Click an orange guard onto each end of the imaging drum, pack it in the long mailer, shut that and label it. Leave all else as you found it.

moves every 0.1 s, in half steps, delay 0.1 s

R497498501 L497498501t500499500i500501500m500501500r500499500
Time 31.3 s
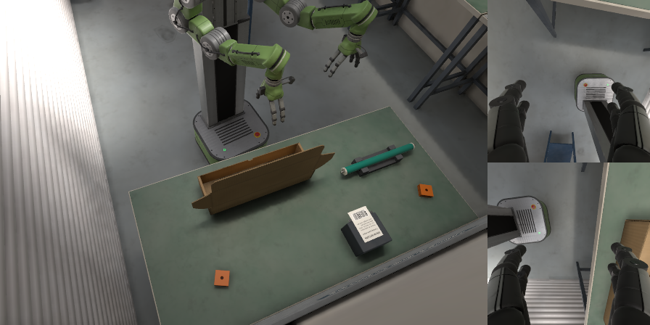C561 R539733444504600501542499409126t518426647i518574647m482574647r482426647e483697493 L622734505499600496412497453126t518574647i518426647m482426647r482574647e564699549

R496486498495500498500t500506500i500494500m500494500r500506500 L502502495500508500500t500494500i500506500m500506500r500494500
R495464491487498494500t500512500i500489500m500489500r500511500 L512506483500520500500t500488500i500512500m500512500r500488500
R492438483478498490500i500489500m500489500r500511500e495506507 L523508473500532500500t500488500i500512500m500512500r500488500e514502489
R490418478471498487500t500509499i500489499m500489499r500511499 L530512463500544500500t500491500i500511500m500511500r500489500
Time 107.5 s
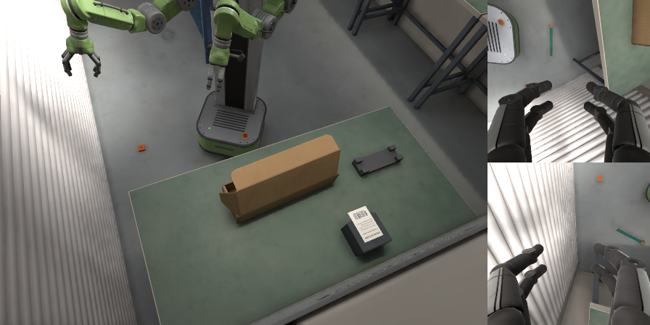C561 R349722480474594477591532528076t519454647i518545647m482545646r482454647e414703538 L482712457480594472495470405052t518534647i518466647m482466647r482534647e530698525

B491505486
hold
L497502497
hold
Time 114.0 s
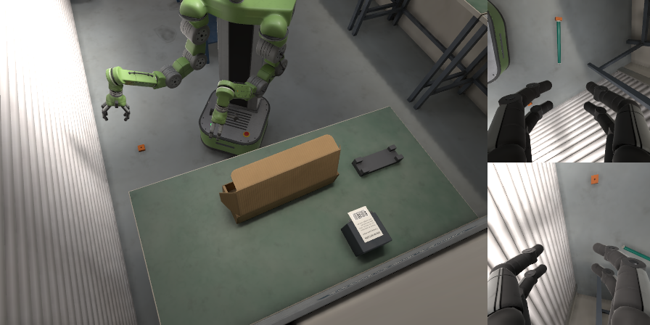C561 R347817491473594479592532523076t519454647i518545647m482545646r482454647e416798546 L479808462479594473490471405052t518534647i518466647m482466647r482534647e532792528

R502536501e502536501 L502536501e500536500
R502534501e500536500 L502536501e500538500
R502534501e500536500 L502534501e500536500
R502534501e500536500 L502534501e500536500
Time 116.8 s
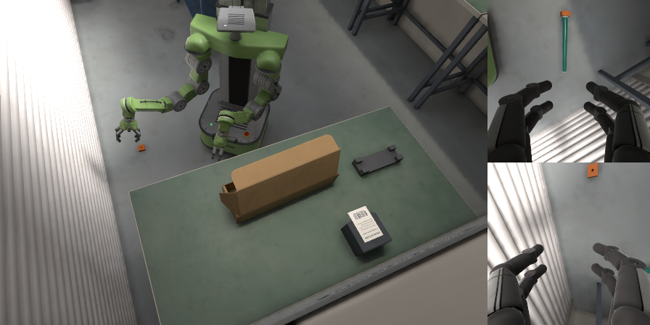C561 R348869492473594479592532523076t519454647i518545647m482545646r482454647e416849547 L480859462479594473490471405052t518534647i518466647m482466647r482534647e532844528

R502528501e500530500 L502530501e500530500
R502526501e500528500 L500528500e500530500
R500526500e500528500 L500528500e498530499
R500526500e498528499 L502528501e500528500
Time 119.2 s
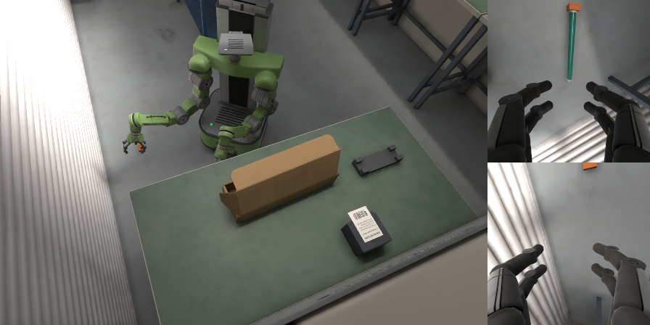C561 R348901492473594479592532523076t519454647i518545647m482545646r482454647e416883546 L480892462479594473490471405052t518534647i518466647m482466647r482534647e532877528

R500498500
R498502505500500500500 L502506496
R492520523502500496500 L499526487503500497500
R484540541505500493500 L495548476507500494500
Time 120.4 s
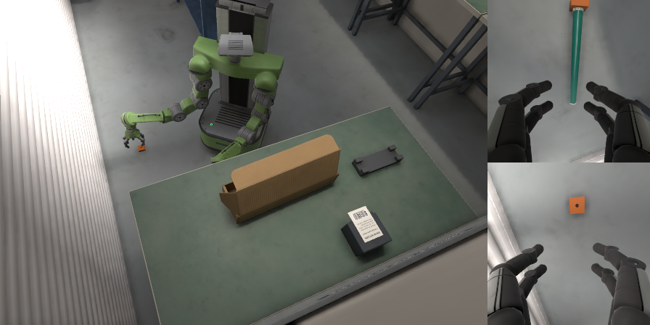C561 R335933523490599491595512527076t519454647i518545647m482545646r482454647e410889557 L477930443494599491488490401052t518534647i518466647m482466647r482534647e523886512

R469574576511498490500 L493594456510500491500
R471576570510498491500 L494592460508500492500
R478578554508500492500 L495586472504500495500
R487574536 L496578483502500496500
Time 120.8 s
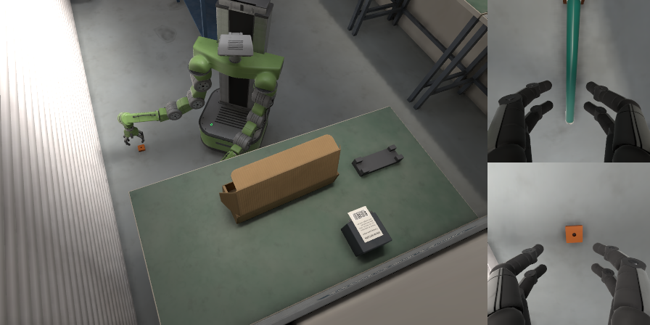C561 R328950539499600499596501529076t519454647i518545647m482545646r482454647e404890561 L475950435501600500488500401052t518534647i518466647m482466647r482534647e517885501

R495562517502500501500e494522504 L499564493e493502490
R498546504 L499544497
R501522498 L500522500
L500504500
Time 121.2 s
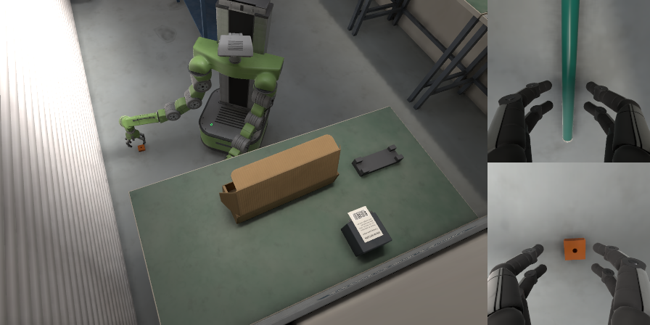C561 R327963543500600500596500529076t519454647i518545647m482545646r482454647e401893562 L475963433503600500488501401052t518534647i518466647m482466647r482534647e515885497

hold
R500498500500500500500
hold
hold
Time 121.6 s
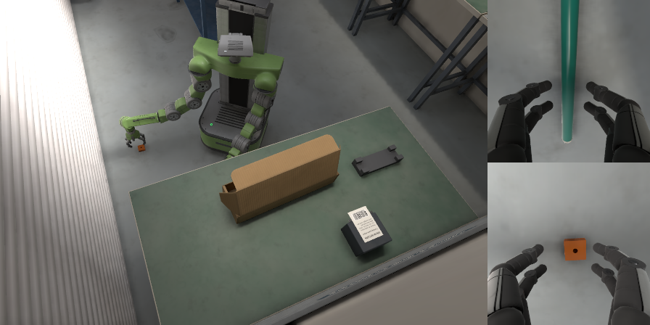C561 R327963543500600500596500529076t519454647i518545647m482545646r482454647e401893562 L475963433502600500488500401052t518534647i518466647m482466647r482534647e515886497

hold
hold
R499496497
L498498499
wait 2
R505508498 L499508502
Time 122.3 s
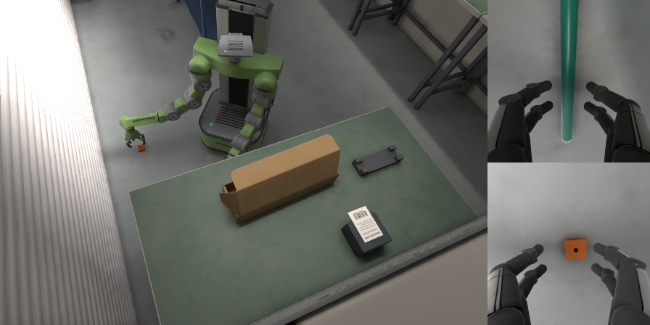C561 R327963542500600500596500529076t519454647i518545647m482545646r482454647e401893562 L475963433502600500488500401052t518534647i518466647m482466647r482534647e515885497

R512518497500498500500 L499518502
R517530496500496500500 L499528502
R518538495500494500500t500502500i500498500m500497500r500502500 L497534501
R512544497t500505500i500496500m500495500r500504500 L499538502
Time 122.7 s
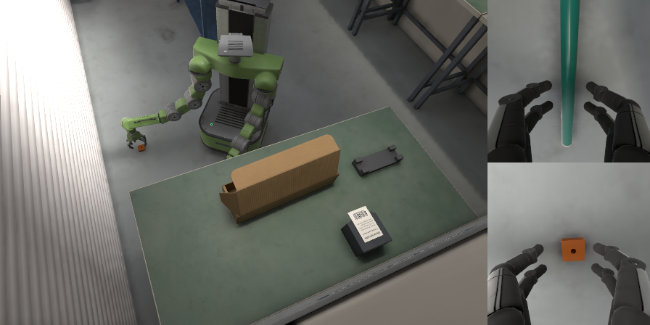C561 R329967542500600500595500530076t519454647i518545647m482545646r482454647e402895562 L475966433502600500488500401052t518534647i518466647m482466647r482534647e514886496

R505544498m500495500 L500536500
R502534501499500502500t500505500i500496500m500495500r500505500 L500528500
R502522501t500501500m500497500r500503500 L502518501
R500510500t500506499i500490499m500490499r500510499 L500508500
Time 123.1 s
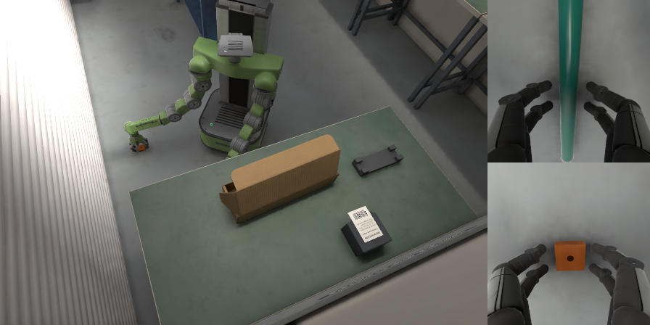C561 R330976541500600500595500532068t519459647i518542647m482541646r482458647e403896562 L475974433502600500488500401052t518534647i518466647m482466647r482534647e513886494

Rt500502500i500498500m500498500r500502500
Rt500508499i500490499m500490499r500510499
Rt500502500i500498500m500498500r500502500 Lt500497500i500503500m500503500r500497500
Rt500507500i500492500m500493500r500508500 Lt500495500i500505500m500505500r500495500
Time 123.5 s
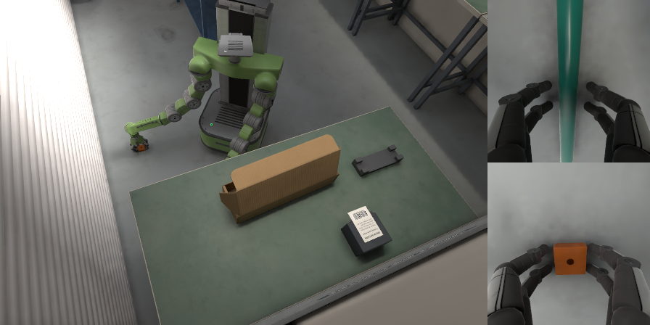C561 R330978541500600500595500532057t519463647i518536647m482535646r482464647e402896562 L475975433502600500488500401052t518534647i518466647m482466647r482534647e512886494

Rt500510500i500490500m500491500r500510500 Lt500495500i500505500m500505500
Rt500511500i500494500m500496500r500506500 Lt500495500i500506500m500505500r500495500
Rt500501500i500497499r500503499 Lt500498499i500504499m500504499r500496499
Rt500505498i500488497m500489497r500511497 Lt500493498i500511497m500510497r500490497
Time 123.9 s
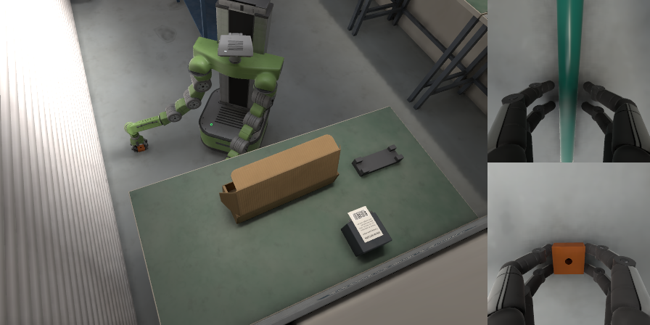C561 R330977541500600500595500532045t519471647i518531647m482530647r482470647e402896562 L475975433502600500488500401041t518528647i518472647m482472647r482528647e512886494

Rt500510497i500480494m500481495r500518495 Lt500498500i500503500m500502500r500498500
Rt500513496i500478494m500479494r500521494 Lt500494499i500508498m500508498r500492498
Ri500480494 Lt500502501i500497501m500497501r500503501
Rm500481495 Lm500497501r500503501
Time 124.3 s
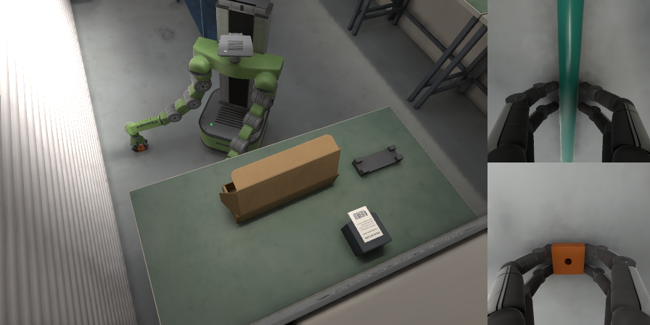C561 R330978541500600500595500532043t519470646i518529646m482528646r482470646e402896562 L475975433502600500488500401030t518523646i518478646m482478645r482522645e512886494

Li500495501
Li500497501
Li500499500
Lt500498500i500503500m500503500r500498500
Lt500492500i500509500m500508500r500492500
Lt500496500i500503500m500502500r500498500
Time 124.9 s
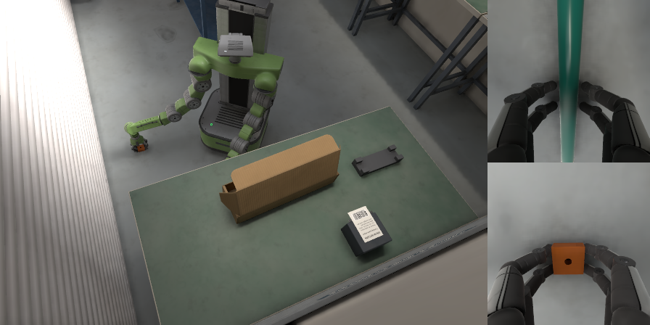C561 R330978541500600500595500532043t519470646i518529646m482529646r482470646e402896562 L475975433502600500488500401036t518526646i518474647m482474647r482526646e512886494

Lt500489497i500516495m500516495r500484495
Lt500476489i500534483m500535483r500466483
Lt500464479i500549466m500549466r500451466
Lt500463477i500550463m500550463r500449463
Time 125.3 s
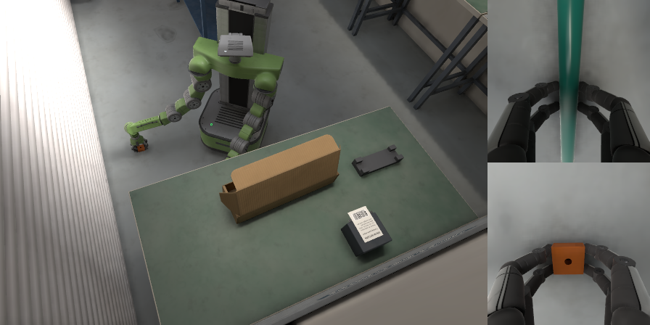C561 R330978541500600500595500532043t519470646i518529646m482529646r482470646e402896562 L475976433502600500488500401024t518520646i518480646m482480646r482520645e512886494

Lr500450464
Lr500451465
hold
Lt500465479
R502494501 L500492500
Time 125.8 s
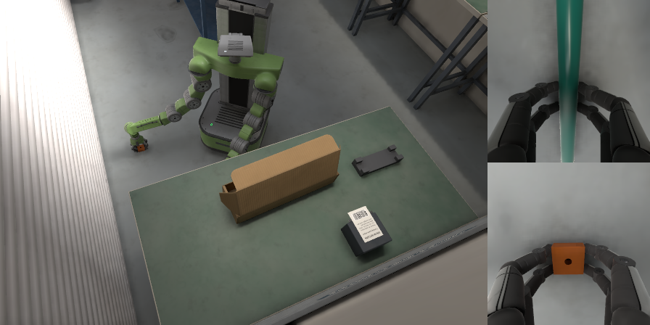C561 R330978541500600500595500532043t519470646i518529646m482529646r482470646e402896562 L475976433502600500488500401023t518518645i518480645m482480645r482519645e513886494

R500472500 L500470500
R501444498 L497442501501498503500
R510420483500494500500 L488414501506486507500
R519408462499488497500 L475394502513474510500e501472492
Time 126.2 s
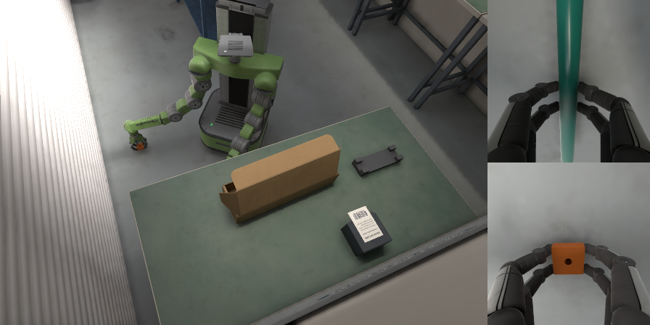C561 R331970541499600500595501532043t519470646i518529646m482529646r482470646e404896562 L474967433501600500490501400023t519519645i518480645m482480645r482519645e514886496

R527410444499482497500e512488479 L462390503520462515500
R533420429500478496500 L453396503523452521500
R539428421500476496500 L449402506527448523500
R540426419500476496500 L447400505529446524500
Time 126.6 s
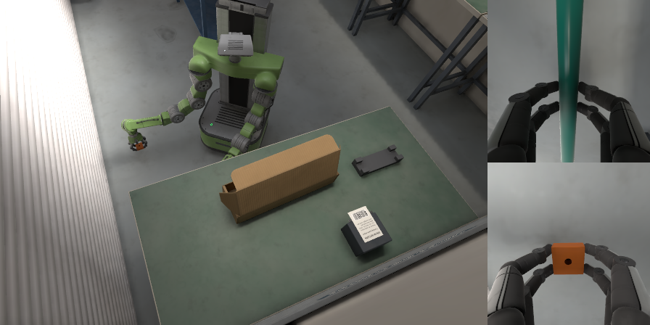C561 R337951528501600499589499545043t519470646i518529646m482529646r482470646e407894558 L465945434485598512519515403023t519519645i518480645m482480645r482519645e514879493

R540426419500476496500 L447400507529446524500
R537428420497476497500 L447400505526446525500
R535434426497476497500 L448402508526446525500
R531442435499480497500 L448402508526448525500
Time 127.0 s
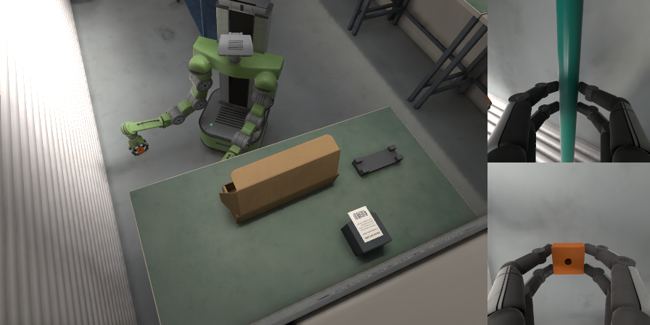C561 R345936511502600499580499560043t519470646i518529646m482529646r482470646e409889551 L453924436462590520550538422023t519519645i518480645m482480645r482519645e514869490

R525452448499484497500 L447404507526448525500
R519462462499488497500 L447404507528448525500
R511478481 L448404510529448524500
R505492493 L449404511527448523500
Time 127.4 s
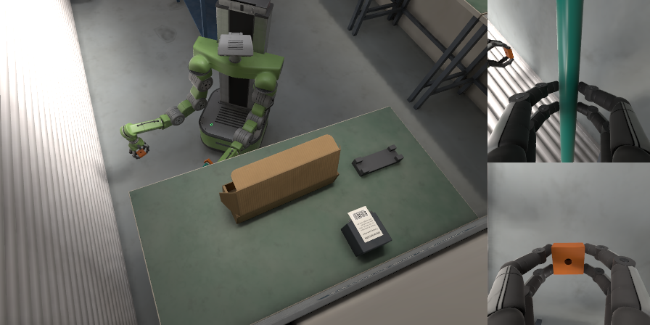C561 R350927501504600499573498569043t519470646i518529646m482529646r482470646e409883545 L440903437439577516566561456023t519519645i518480645m482480645r482519645e516864493

L448404510524448524500
L448406510524448524500
L452414509523452523500
L459424508522458520500
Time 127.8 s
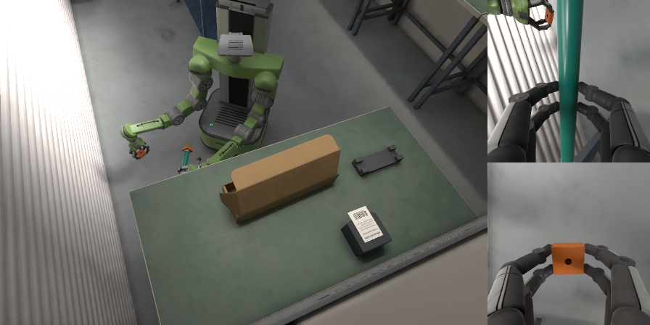C561 R351927500504600499573497569043t519470646i518529646m482529646r482470646e409882545 L427880439422562500562578499023t519519645i518480645m482480645r482519645e517862501

L468438508517466516500
L475452507512476512500
L487472505508486508500
L497490501
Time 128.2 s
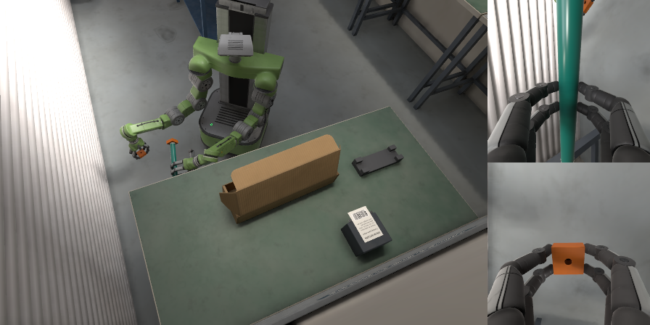C561 R351927500504600499573497569043t519470646i518529646m482529646r482470646e409882545 L421870440417555490553583518023t519519645i518480645m482480645r482519645e516861505

hold
R500498500
hold
R500494500 L502494501
R502488501e498492499 L502488501e499490497
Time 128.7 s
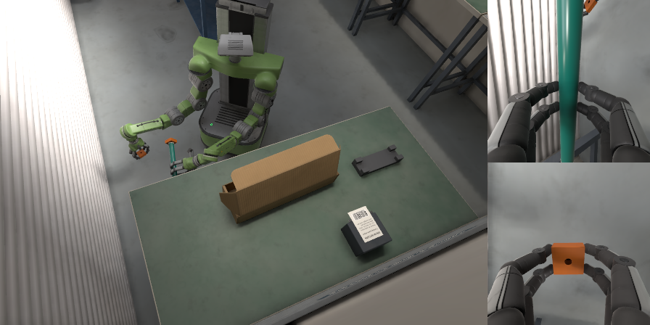C561 R350927500504600499573497569043t519470646i518529646m482529646r482470646e409882545 L421870440417555490553583518023t519519645i518480645m482480645r482519645e516861505

R502480501e498484499 L502480501e498482499
R502472501e498476499 L502472501e500474500
R500466500e498470499 L502468501e500468500
R500462500e498464499 L502462501e499464497
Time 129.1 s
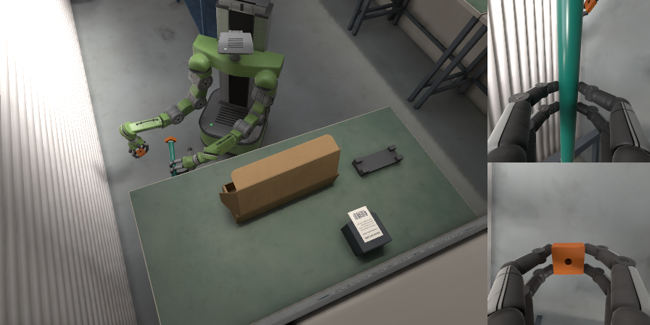C561 R351922500504600499573497569043t519470646i518529646m482529646r482470646e409879545 L421866439417555490553583518023t519519645i518480645m482480645r482519645e516858505

R502456501e498460499 L502456501e499462497
R502448501e498456499 L502448501e497456497
R500448500e498454499 L502448501e499454497
R500452500e498456499 L502452501e498454499
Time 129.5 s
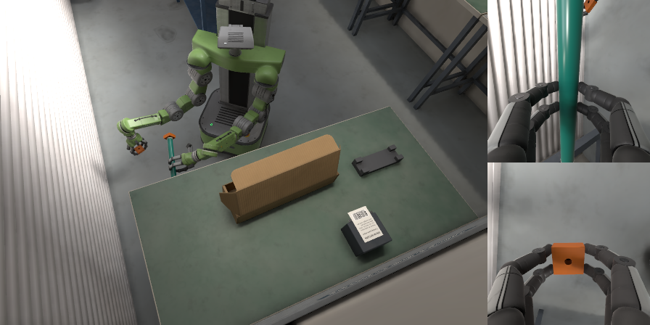C561 R350912500504600499573498569043t519470646i518529646m482529646r482470646e409870545 L421856439417555490553583518023t519519645i518480645m482480645r482519645e516849504

R502458501e498458499 L502458501e498458499
R502456501e498458499 L502456501e498458499
R502456501e498458499 L502454501e498458499
R501454503e498458499 L502454501e498456499
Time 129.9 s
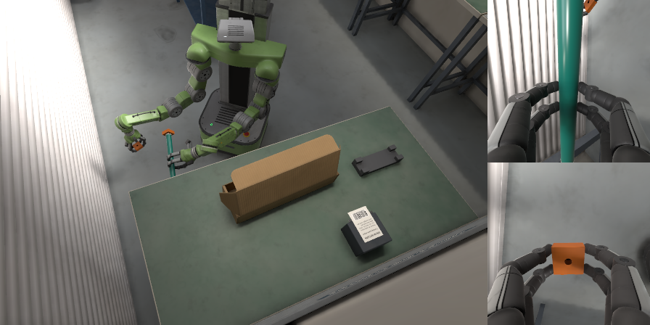C561 R350902500504600499573497569043t519470646i518529646m482529646r482470646e409858545 L421845439417555490553583518023t519519645i518480645m482480645r482519645e516837504

R501456503e498458499 L502454501e498456499
R500458500e498458499 L502456501e498458499
R500456500e499458497 L501456503e498458499
R502456501e498458499 L501458503e498458499
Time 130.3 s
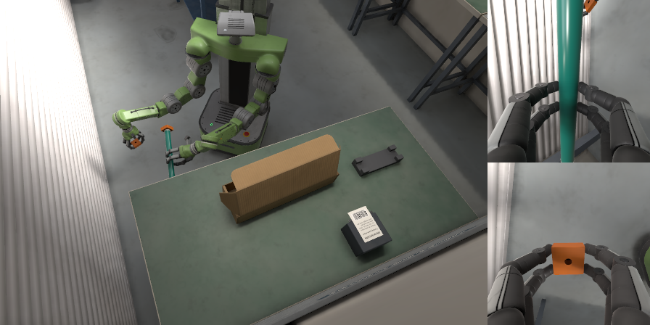C561 R350894500504600499573497569043t519470646i518529646m482529646r482470646e409851545 L421837439417555490553583518023t519519645i518480645m482480645r482519645e516830504

R502454501e498458499 L502454501r500452466e499458497
R502456501e498460499 L502456501e499458497
R502458501e498460499 L502458501e499460497
R502458501e498460499 L502460501e499460497
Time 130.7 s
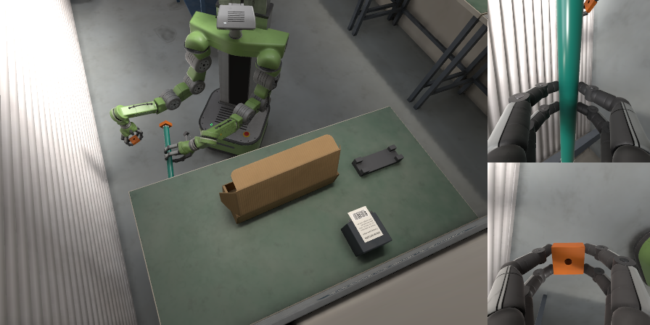C561 R350885500504600499573497569043t519470646i518529646m482529646r482470646e409842545 L421828440417555490553583518023t519519645i518480645m482480645r482519645e516821504

R502458501e498460499 L502458501e499460497
R500458500e498460499 L502458501e499460497
R502460501e498460499 L502458501e498460499
R502460501e498460499 L502458501e500460500
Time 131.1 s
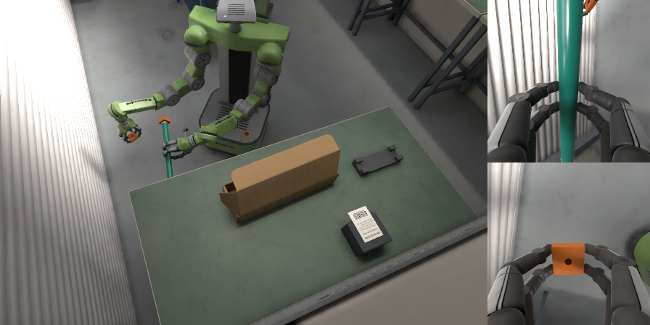C561 R350876500504600499573497569043t519470646i518529646m482529646r482470646e409834545 L421820439417555490553583518023t519519645i518480645m482480645r482519645e516813504

R502456501e498460499 L502456501e499458497
R502456501e498460499 L502456501e499458497
R500458500e498460499 L502458501e500460500
R502460501e498462499 L504460502e500462500
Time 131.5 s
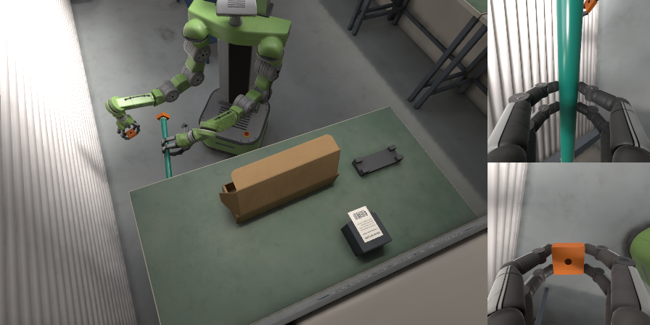C561 R350867500504600499573497569043t519470646i518529646m482529646r482470646e409823545 L421810439417555490553583518023t519519645i518480645m482480645r482519645e516802504

R502460501e498462499 L504462502e500464500
R502458501e498462499 L502458501e499462497
R502460501e498462499 L501460503e499462497
R502460501e498462499 L501460503e498462499
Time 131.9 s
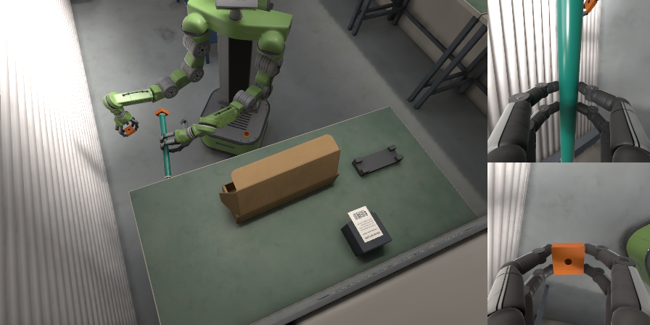C561 R350859500504600499573497569043t519470646i518529646m482529646r482470646e409816545 L421802439417555490553583518023t519519645i518480645m482480645r482519645e516796504

R501458503e498462499 L502458501e499460497
R502458501e498462499 L502458501e499460497
R502460501e499462497 L504460502e501462498
R502460501e499462497 L504460502e501462498
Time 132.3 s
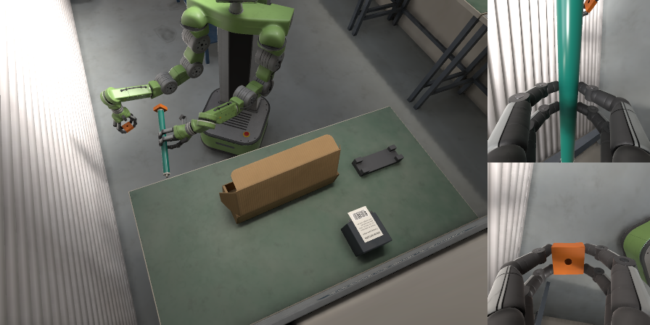C561 R350851500504600499573497569043t519470646i518529646m482529646r482470646e409808545 L421794439417555490553583518023t519519645i518480645m482480645r482519645e516787504

R502460501e498462499 L502460501e499462497
R502460501e498462499 L502462501e499462497
R502462501e498464499 L502462501i500550462m500550462e498462499
R502462501e498464499 L504462502e499464497
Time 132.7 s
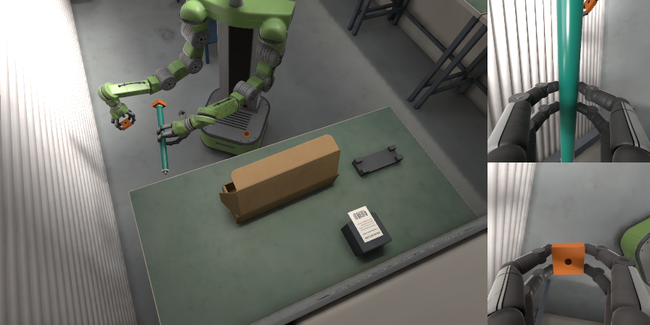C561 R350842500504600499573497569043t519470646i518529646m482529646r482470646e409798545 L421785439417555490553583518023t519519645i518480645m482481645r482519645e516777504

R502464501e498466499 L504464502e499466497
R502468501e498468499 L502468501e500468500
R501476503e500472500 L502476501e500470500
R501484503e500480500 L501484503e500480500
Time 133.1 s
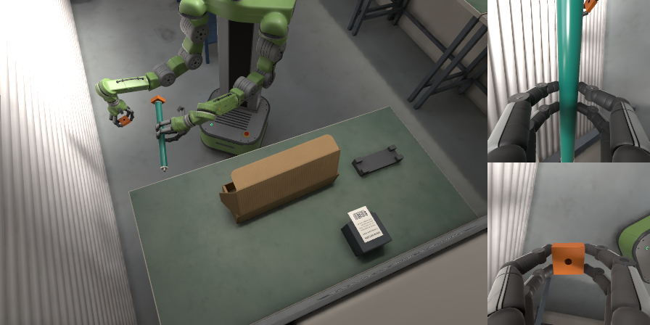C561 R350836500504600499573497569043t519470646i518529646m482529646r482470646e409793545 L421779439417555490553583518023t519519645i518480645m482481645r482519645e516772505

R502490501e499494497 L503490503
Re498500499 L504496502e500498500
hold
hold
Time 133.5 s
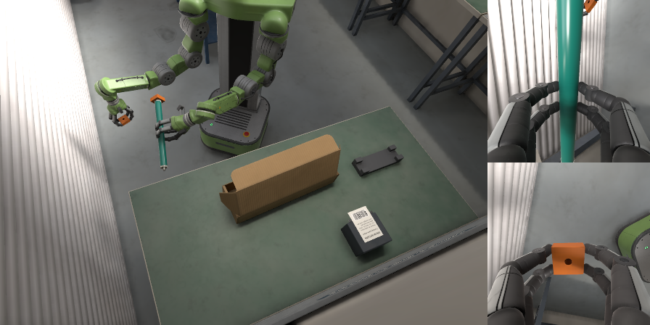C561 R350835500504600499573497569043t519470646i518529646m482529646r482470646e409790545 L421778439417555490553583518023t519519645i518480645m482481645r482519645e516770505

Re498498499 Le498500499
hold
hold
hold
R502494501e498498499 L502494501e498496499
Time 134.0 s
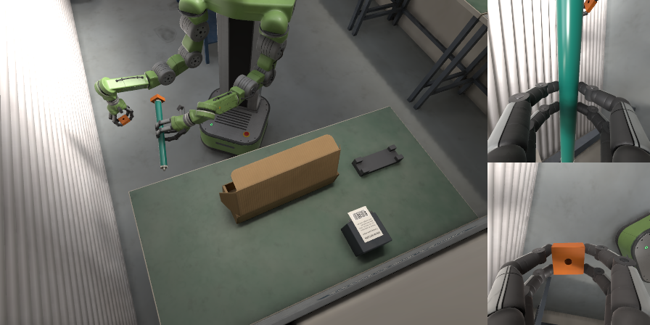C561 R350835500504600499573497569043t519470646i518529646m482529646r482470646e409790545 L421778439417555490553583518023t519519645i518480645m482481645r482519645e516769505

R502490501e498492499 L502488501e498490499
R502482501e498484499 L502482501e498484499
R502474501e498478499 L503476503e498478499
R502468501e498472499 L503468503e498472499
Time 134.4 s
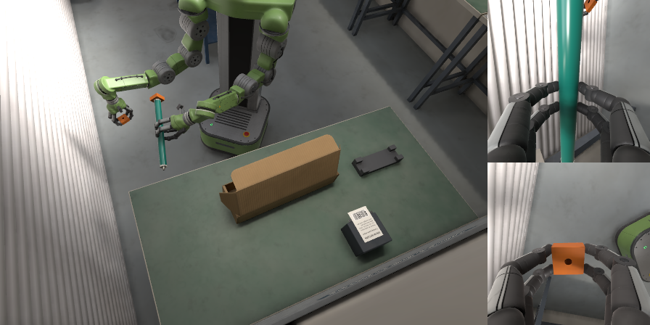C561 R350833500504600499573497569043t519470646i518529646m482529646r482470646e409788545 L421776439417555490553583518023t519519645i518480645m482481645r482519645e516767505

R502462501e497468497 L504462502e497468497
R504458502e497466497 L502458501e498466495
R502460501e496466498 L502460501e497466497
R501464503e496466498 L502462501e499466497
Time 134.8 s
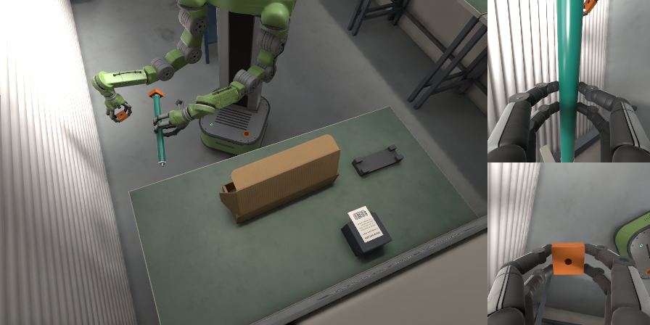C561 R350825500504600499573497569043t519470646i518529646m482529646r482470646e409782545 L421768439417555490553583518023t519519645i518480645m482481645r482519645e516761505

R501464503e498466499 L504464502e499466497
R502464501e499466497 L504466502e499466497
R502464501i500481495m500481494r500521494e499466497 L504464502e499466497
R504464502e499468497 L502464501e499466497
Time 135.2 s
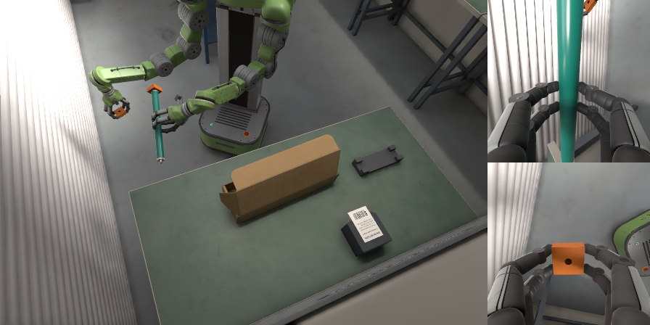C561 R350816500504600499573497569043t519470646i518529646m482529646r482470646e409773545 L421760439417555490553583518023t519519645i518480645m482481645r482519645e516752505

R502464501e499468497 L502464501e499466497
R502468501e499468497 L503466503e499468497
R502466501e499468497 L504466502e499468497
R504466502e498470499 L504468502e499468497
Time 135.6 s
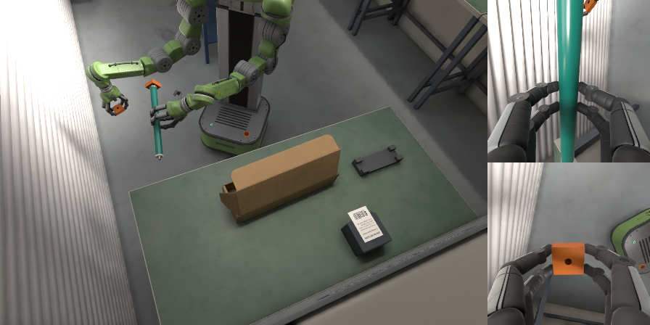C561 R350810500504600499573497569043t519470646i518529646m482528646r482470646e409766545 L421753439417555490553583518023t519519645i518480645m482481645r482519645e516745505

R502468501e498470499 L502468501e499468497
R502468501e498470499 L502468501e499470497
R501468503e498470499 L504468502e499470497
R504468502e498470499 L504468502e499470497
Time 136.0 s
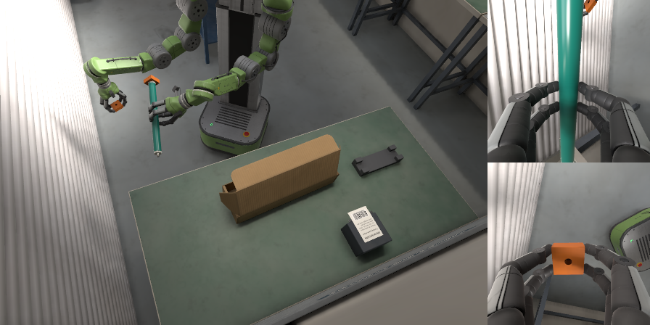C561 R350804500504600499573497569043t519470646i518529646m482528646r482470646e409761545 L421747439417555490553583518023t519519645i518480645m482481645r482519645e516740504

R504468502e499470497 L503466503e499468497
R502466501e497468497 L503466503e499468497
R502466501e497468497 L504468502e499468497
R502466501e498468499 L502468501e499468497
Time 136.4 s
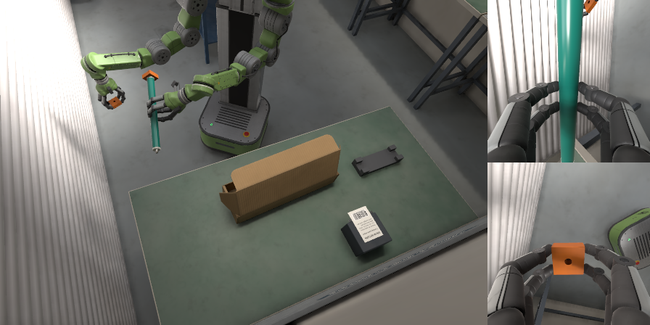C561 R350797500504600499573497569043t519470646i518529646m482528646r482470646e409754545 L421740440417555490553583518023t519519645i518480645m482481645r482519645e516733505

R504466502e498468499 L502466501t500466480r500452467e499468497
R503466503e498468499 L504466502e499468497
R501466503e497468497 L504466502e499468497
R502466501e497468497 L504466502e499468497
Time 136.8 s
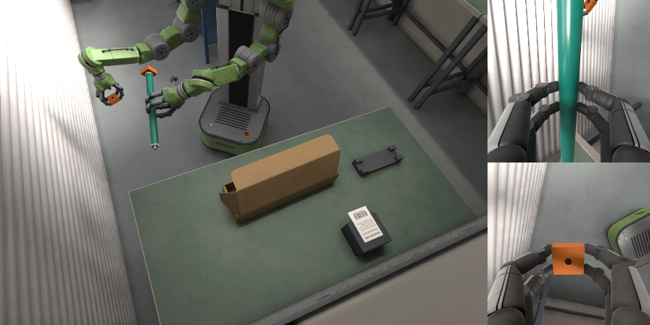C561 R350790500504600499573497569043t519470646i518529646m482528646r482470646e409747545 L421734439417555490553583518023t519519645i518480645m482481645r482519645e516727505

R502466501e497470497 L503466503e498466499
R504466502e499470497 L504466502e499468497
R504470502e499470497 L502470501e497472497
R504470502e499470497 L504468502e499472497
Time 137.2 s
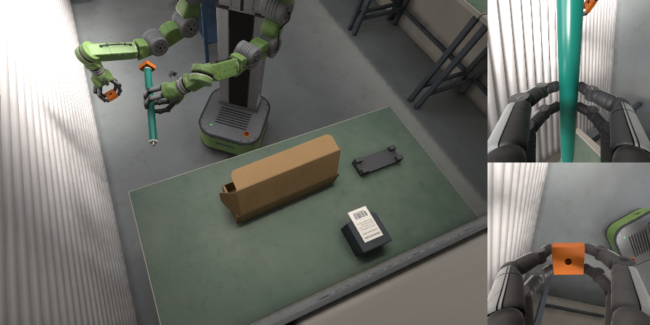C561 R350783500504600499573497568043t519470646i518529646m482528646r482470646e409741545 L421727439417555490553583518023t519519645i518480645m482481645r482519645e516720505

R502468501e497470497 L503468503e499470497
R502466501e497470497 L504466502e499468497
R502470501e498470499 L504470502e498470499
R504466502e499470497 L504466502e499468497
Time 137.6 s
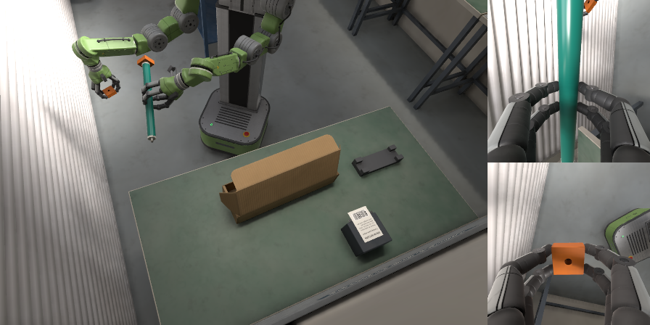C561 R350777500504600499573497569043t519470646i518529646m482528646r482470646e409734545 L421721439417555490553583518023t519519645i518480645m482481645r482519645e516714505

R504468502e498470499 L502470501e498470499
R502466501e498468499 L504466502e499468497
R501468503e498468499 L503468503e498468499
R503464503e497468497 L504464502e499468497
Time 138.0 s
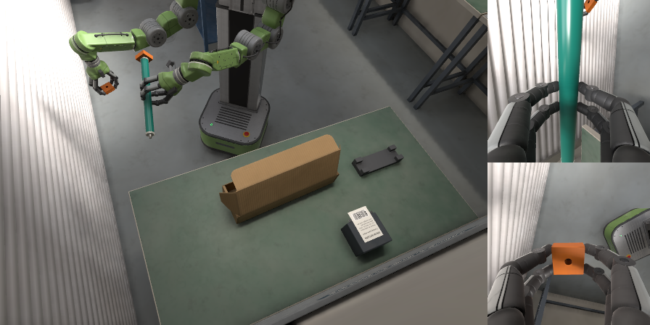C561 R350771500504600499573497569043t519470646i518529646m482528646r482470646e409728545 L421714439417555490553583518023t519519645i518480645m482481645r482519645e516707505

R504466502e497470497 L504468502e499468497
R502468501e498470499 L504468502e498470499
R502468501e498468499 L504468502e498470499
R504466502e498468499 L503466503e499468497
